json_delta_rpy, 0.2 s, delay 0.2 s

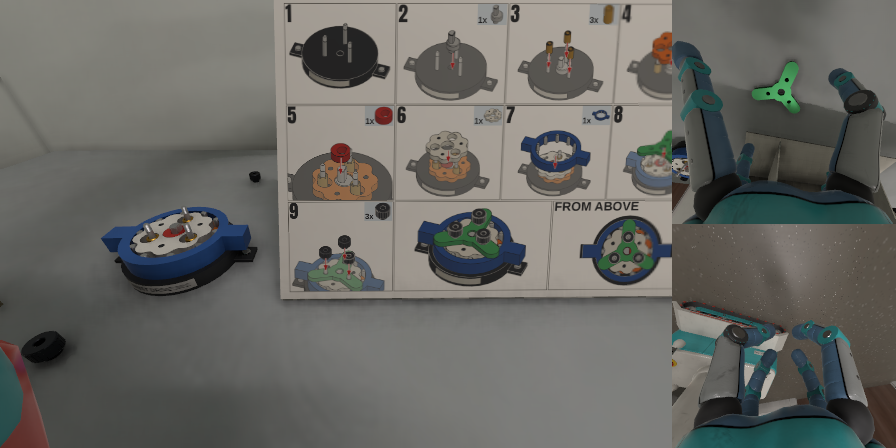R -155 -412 451, -1 0 -100, -89 45 1, 30, tips 0 -22 123, 21 0 123, 0 22 123, -21 0 123. L 541 313 921, -1 0 -100, 100 7 -1, 118, tips 0 65 123, 94 0 111, 0 -66 123, -96 0 108. Base. Head 34 34. Camera 149 50 1020, 68 47 -57, 56 -83 0

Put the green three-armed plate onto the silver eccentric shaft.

{"left": {"position": {"x": 4.3, "y": 2.5, "z": -25.0}, "rotation": {"roll": -0.1, "pitch": 0.0, "yaw": 8.8}, "grip": 0.81, "thumb": {"thumb_x": 0.0, "thumb_y": 6.5, "thumb_z": 1.1}, "index": {"index_x": -0.4, "index_y": 0.0, "index_z": 1.3}, "middle": {"middle_x": 0.0, "middle_y": -4.5, "middle_z": 1.1}}}
